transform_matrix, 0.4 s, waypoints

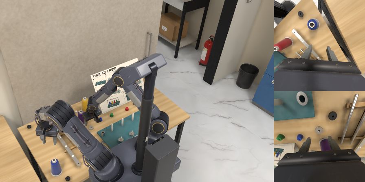R 490 4 66, 25 -1 -97, 0 100 -1, 60. L 388 328 182, 0 1 -100, 65 76 0, 50. Base. Camera -657 625 1436, 57 -51 -64, -62 -78 7
right matrix: -0.969 0.004 0.247 0.490 0.002 1.000 -0.007 0.004 -0.247 -0.006 -0.969 0.066; gripper: 0.060
left matrix: -0.760 0.650 0.000 0.388 0.650 0.760 0.006 0.328 0.004 0.004 -1.000 0.182; gripper: 0.050
base: 0.000 0.000 0.000

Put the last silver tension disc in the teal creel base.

right matrix: -0.969 0.004 0.245 0.488 0.004 1.000 0.000 0.003 -0.245 0.001 -0.969 0.015
left matrix: -0.760 0.650 0.000 0.388 0.650 0.760 0.006 0.328 0.004 0.005 -1.000 0.182
